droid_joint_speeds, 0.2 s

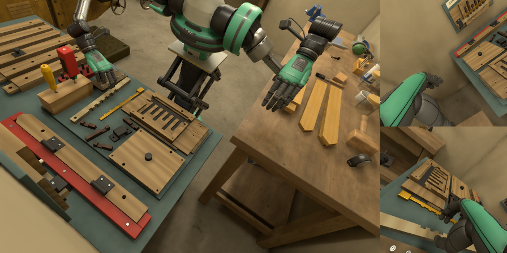R joints 91 64 -98 103 122 -50 -61, 463 -162 894, 1 11 -99, 13 99 11, 34, tips 15 23 124, 24 71 126, 6 71 125, -10 40 66, -21 39 60. L joints -5 63 66 126 84 -111 12, 314 441 1141, 0 0 -100, -100 1 0, 96, tips 15 12 123, 21 -106 124, 4 -106 125, -13 -107 122, -28 -104 102. Torso joints 250. Base. Camera 907 410 1515, -61 -20 -77, -54 82 21

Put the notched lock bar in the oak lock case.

[-0.04, -0.20, 0.00, -0.17, -0.06, -0.32, -0.30, 0.65, 0.000, 0.000, 0.000, 0.000, 0.000, 0.000, 0.000, 0.000, 0.000, 0.000, 0.000, 0.000, 0.000, 0.000, 0.000, 0.00, 0.00, 0.00, 0.00, 0.00, 0.00, 0.00, 0.00, 0.000, 0.000, 0.000, 0.000, 0.000, 0.000, 0.000, 0.000, 0.000, 0.000, 0.000, 0.000, 0.000, 0.000, 0.000, 0.000, 0.000, 0.000, 0.00]
